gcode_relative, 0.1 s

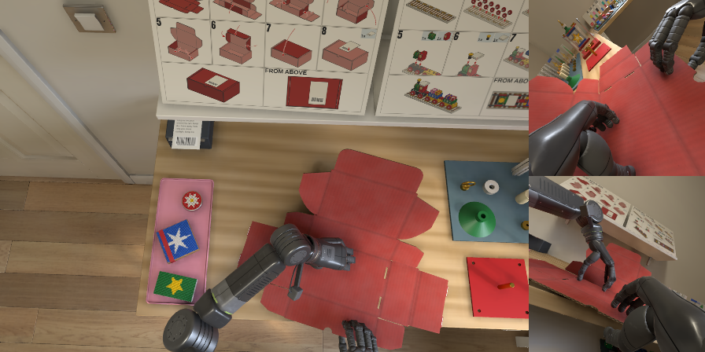R 389 74 7, 63 39 -67, 70 8 71, 32, tips 15 23 124, 21 70 126, 4 71 125, -13 71 122, -27 73 109. L 528 178 17, 6 1 -100, -32 95 -1, 70, tips 15 -3 124, 21 -87 125, 4 -89 125, -12 -90 122, -27 -89 109. Base. Camera 317 255 1163, 30 14 -94, 41 -91 -1

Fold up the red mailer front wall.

T1 G91 G1 X1.5 Y0.2 Z8.8 A0.0 B0.0 C0.0 S32.2
T2 G91 G1 X0.3 Y-0.1 Z-0.2 A0.0 B0.0 C0.0 S69.7
T2 M100 (index) -0.2 -1.5 0.8
